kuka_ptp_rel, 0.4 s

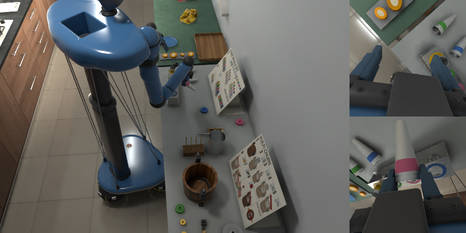R joints -7 2 114 13 -107 75, 458 -125 160, 12 23 -97, -88 -42 -21, 44. L joints 0 10 115 0 -100 0, 555 216 226, 42 0 -91, 0 -100 0, 94. Torso joints 744. Base. Camera -688 -1220 1587, 46 48 -75, 72 -69 0

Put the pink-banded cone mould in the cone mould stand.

R: PTP_REL {A1 3.48, A2 1.35, A3 2.39, A4 13.34, A5 -3.75, A6 13.50}
R: GRIP(30.9)
